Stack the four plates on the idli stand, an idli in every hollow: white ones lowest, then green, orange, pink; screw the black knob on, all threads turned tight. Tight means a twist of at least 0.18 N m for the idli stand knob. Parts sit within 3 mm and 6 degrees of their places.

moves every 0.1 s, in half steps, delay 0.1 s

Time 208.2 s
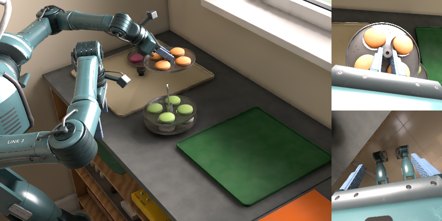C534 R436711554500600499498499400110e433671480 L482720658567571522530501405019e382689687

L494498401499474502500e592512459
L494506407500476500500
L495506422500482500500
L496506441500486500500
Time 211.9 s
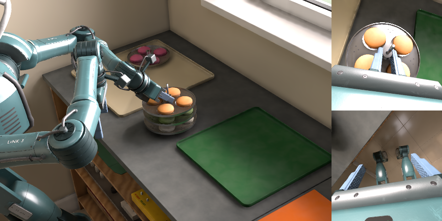C534 R436711553500600500498500400110e433671480 L480741627559571538554499416019e408702671

hold
hold
hold
L493490496
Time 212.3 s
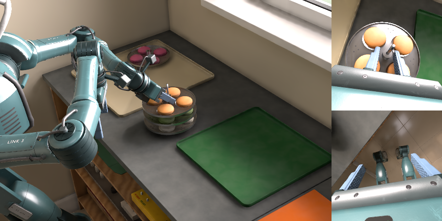C534 R436711553500600499498499400110e433671480 L480742627559571538554499416032e408703671

L481476486
L465462490500498500500
L453454506500496500500
L452462539502494501500
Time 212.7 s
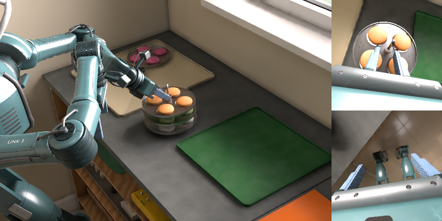C534 R436711553500600500498500400110e433671480 L474735626559571538555499416032e407701672

L461482574502492501500e440470546
L472498596500490500500
L476504603500490500500
L480508602500490500500
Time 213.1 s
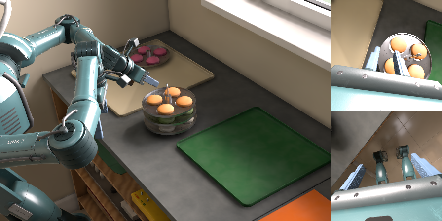C534 R436711554500600500498500400110e433671480 L466732645556571543561500421032e390694683

L484512603500486500500
L488516605500482500500
L490518603500484500500
L490520603500486500500
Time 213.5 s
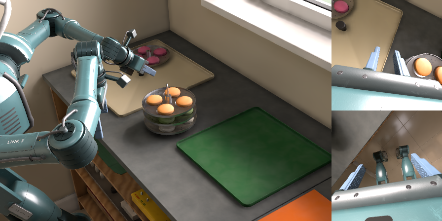C534 R436711553500600500498500400110e433671480 L463735665551571548569500427032e379691687

L490520603500484500500
L493520602500484500500
L493520600502486501500
L491520601502486501500
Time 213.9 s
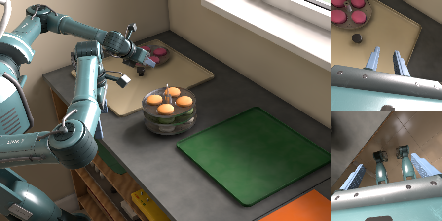C534 R436711553500600500498500400110e433671480 L462741691545571554577500437032e368687689

L488520603500484500500
L491520601501484498500
L491520601501486498500
L491520601500484500500
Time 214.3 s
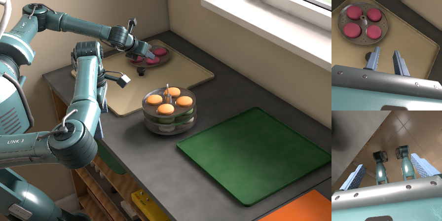C534 R436711553500600500498500400110e433671480 L460745711539571559583500445032e366686690

L489520601500482500500
L490524597500482500500
L492526597500486500500
L495526586500490500500
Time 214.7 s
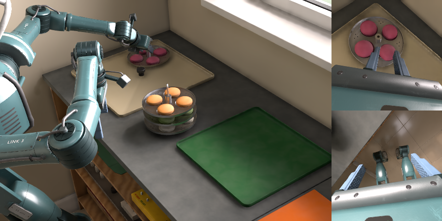C534 R436711553500600500498500400110e433671480 L458751736530571563590500457032e370689689

L495522565501494498500
L496514538502496499500
L498506514
L501500502500500500500
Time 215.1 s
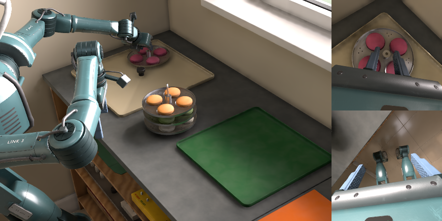C534 R436711553500600500498500400110e433671480 L457754745528571565592500460032e373691689

hold
hold
L506520502e513504497
L509538505e522510496
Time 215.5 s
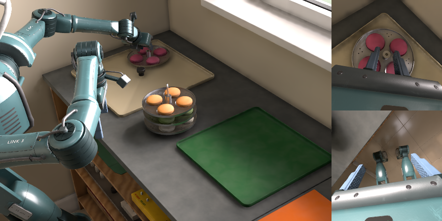C534 R436711553500600500498500400110e433671480 L458756746528571565592500460032e374692688

L507536504
L501522502
L498510499
hold
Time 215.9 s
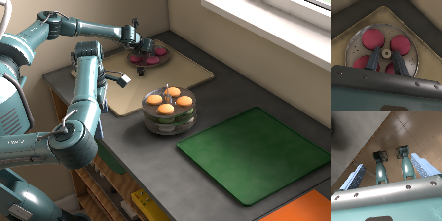C534 R436711553500600500498500400110e433671480 L459761746528571565592500460032e377693688

hold
hold
L500500500500500500468
hold
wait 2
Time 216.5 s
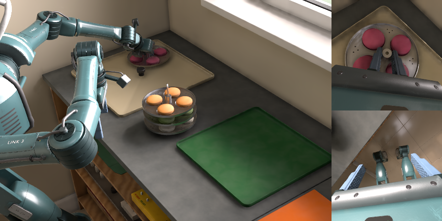C534 R436711553500600499498499400110e433671480 L459761746528571565592500460020e377693688

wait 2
L500494500
L500484500
L500466500
L502448494
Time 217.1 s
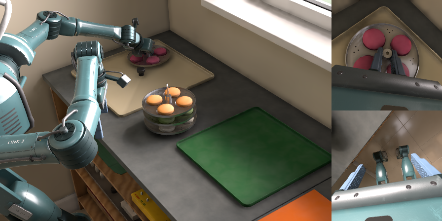C534 R436711554500600499498499400110e433671480 L458760746528571565592500460019e376693688

L504436476500502500500
L509434451500508500500
L516440426500512500500
L519454410500514500500
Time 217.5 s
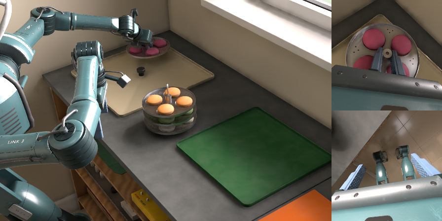C534 R436711554500600499498499400110e433671480 L459747741530571564591500458019e372689689

L520466404500514500500
L521468400500514500500
L521468400500514500500
L521466400500514500500
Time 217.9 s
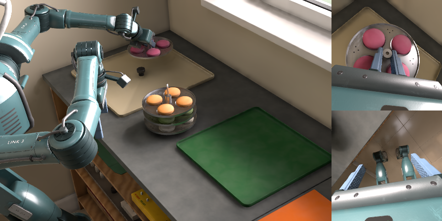C534 R436711554500600499498499400110e433671480 L464738717537571560585500447019e369687689

L521468402500514500500
L521468402500514500500
L522468398500514500500
L519468400500514500500
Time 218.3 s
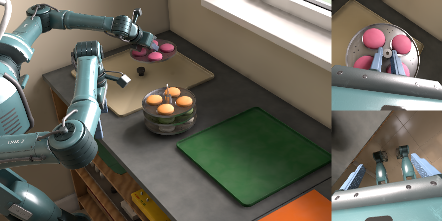C534 R436711554500600499498499400110e433671480 L468730696543571556579500439019e373688689

L519468400500516500500e539502492
L519468401498514499500
L521468402498514499500
L521470402500516500500
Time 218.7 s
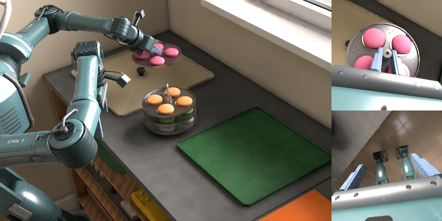C534 R436711554500600499498499400110e433671480 L471724676549571551573500431019e380689687

L519472400500516500500
L520480398500514500500
L520490398500514500500e567506469
L520498396500514500500e568506463
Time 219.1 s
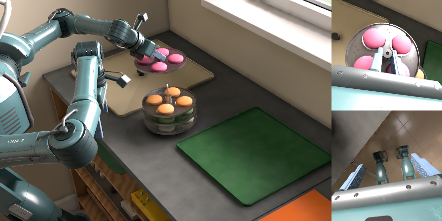C534 R436711553500600499498499400110e433671480 L476718651554571545563500423019e396691681

L518504403500514500500e560510464
L516506419500512500500e551510464
L511504439500508500500e539504471
L508502457500506500500e527506478
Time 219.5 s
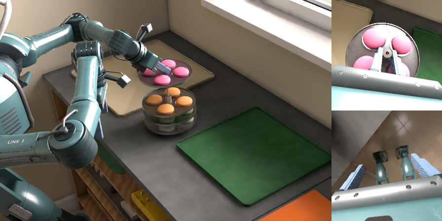C534 R436711553500600499498499400110e433671480 L479719632559571540556500417019e408693673

L505502474e516504486
L501504490498502499500
L501502498
L500500500
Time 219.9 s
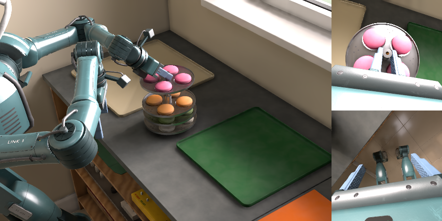C534 R436711553500600499498499400110e433671480 L480720627559571538554500416019e410694671

hold
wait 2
L498500499
L496504501502500501500
L496508501
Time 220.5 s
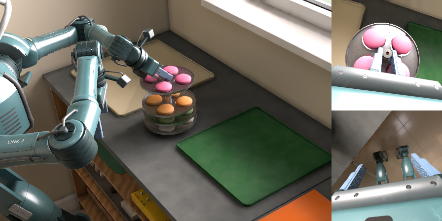C534 R436711553500600499498499400110e433671480 L480720627559571538554500416019e410694671

L498508501
L500508500
L500510500501502498500
L500510500
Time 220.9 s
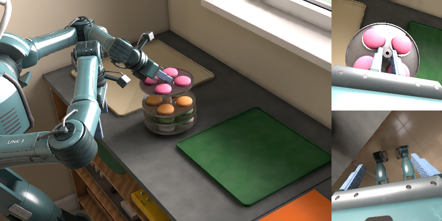C534 R436711553500600499498499400110e433671480 L480722627560571538554500416019e410695671

L498510499
L498510499
L500510500
L500510500
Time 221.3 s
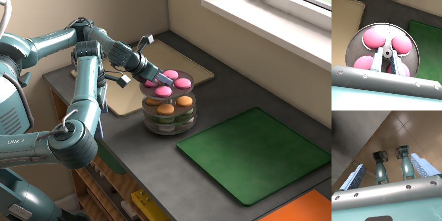C534 R436711553500600500498500400110e433671480 L479724627561570538553500415019e409696672

L500512500
L500500500
hold
hold
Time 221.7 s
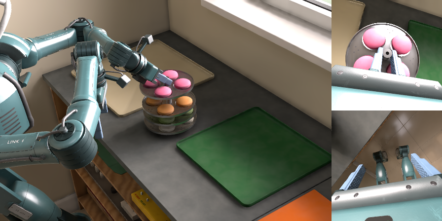C534 R436711553500600499498499400110e433671480 L479724627560570538553500415019e409696672

hold
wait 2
L500498500
L502496501499498502500
L502494499
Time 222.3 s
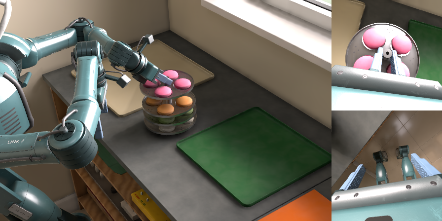C534 R436711553500600499498499400110e433671480 L480724627560571538553500415019e409696672

L501496498
L500502500
L499506502
L499508502
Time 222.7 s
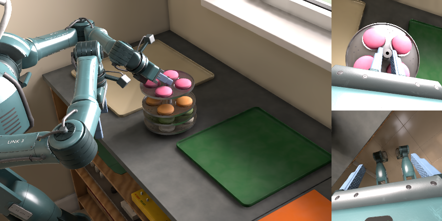C534 R436711554500600499498499400110e433671480 L480724627559571538554500416019e410696671

L498508499
hold
hold
hold
L500518500
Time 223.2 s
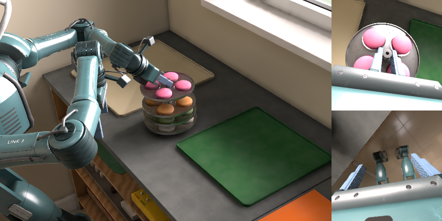C534 R436711554500600499498499400110e433671480 L480726627559571538554500416019e409696671

L500536500
L500534500
L500520500
L500508500
